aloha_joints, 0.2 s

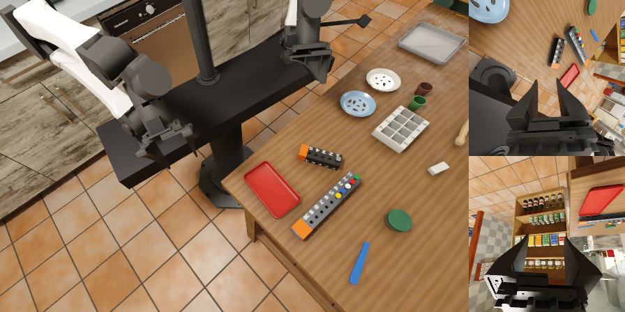R joints 23 -41 137 42 110 28, 285 -246 988, 71 -7 -70, 18 98 9, 68. L joints 38 -31 130 49 94 -85, 299 184 1003, 46 -27 -84, 72 -45 54, 36. Camera 591 -253 1468, -43 21 -88, 55 83 -7
[0.660, -0.545, 2.264, 0.859, 1.640, -1.483, 0.48, 0.408, -0.714, 2.390, 0.737, 1.924, 0.493, 0.91]

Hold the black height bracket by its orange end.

[0.598, -0.360, 2.146, 0.818, 1.604, -1.269, 0.48, 0.574, -0.538, 2.347, 0.673, 1.954, 0.520, 0.91]
